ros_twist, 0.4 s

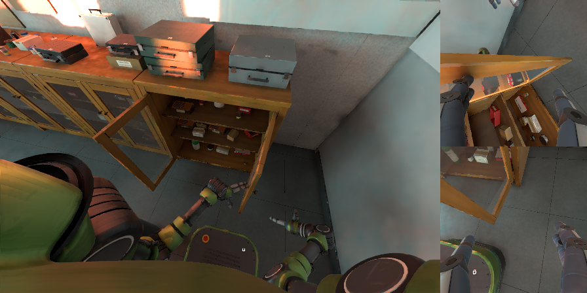R 355 -309 509, 48 22 -85, 31 -95 -8, 126, tips 0 -75 146, 12 74 147, -12 74 147. L 412 -13 607, 46 -62 -64, -38 52 -77, 126, tips 0 75 146, 12 -73 147, -12 -74 146. Camera 102 17 1472, 57 14 -81, 24 -97 0

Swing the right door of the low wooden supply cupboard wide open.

right_twist: {linear: {x: 0.000, y: -0.001, z: 0.000}, angular: {x: 0.00, y: 0.00, z: 0.00}}
right_gripper: {position: 0.126}
right_thumb: {thumb_x: 0.000, thumb_y: 0.000, thumb_z: 0.000}
right_index: {index_x: 0.000, index_y: 0.000, index_z: 0.000}
right_middle: {middle_x: 0.000, middle_y: 0.000, middle_z: 0.000}
left_twist: {linear: {x: -0.023, y: -0.202, z: 0.004}, angular: {x: 0.07, y: 0.07, z: -0.03}}
left_gripper: {position: 0.126}
left_thumb: {thumb_x: 0.000, thumb_y: 0.000, thumb_z: 0.000}
left_index: {index_x: 0.000, index_y: 0.000, index_z: 0.000}
left_middle: {middle_x: 0.000, middle_y: 0.000, middle_z: 0.000}
